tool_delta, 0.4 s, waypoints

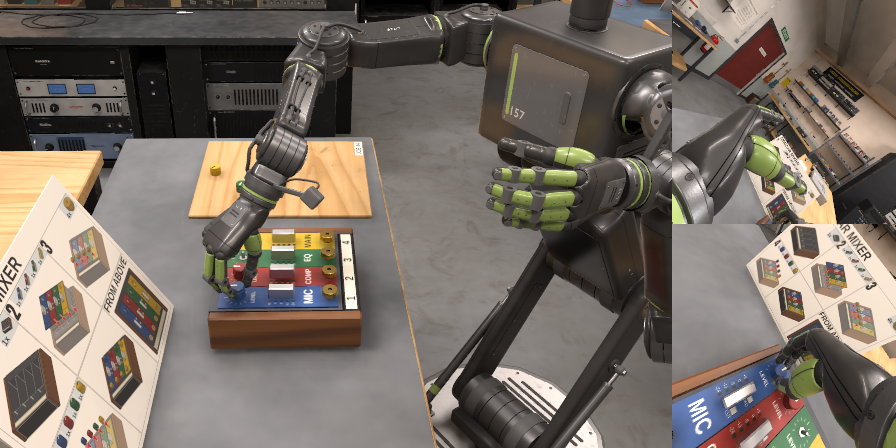R -143 683 851, 1 100 0, -77 0 -63, 16, tips 15 31 124, 24 62 125, 6 61 125, -10 43 56, -22 42 51. L 196 363 676, -95 -9 29, 28 13 95, 96, tips 15 12 123, 21 -106 124, 4 -106 125, -13 -107 122, -28 -104 102. Base. Camera 782, 1 55 83, 100 -2 0

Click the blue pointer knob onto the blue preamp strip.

R500499516500500499486t502529488i498486496m500483492r500499501l500500500 L500500500 B500500499
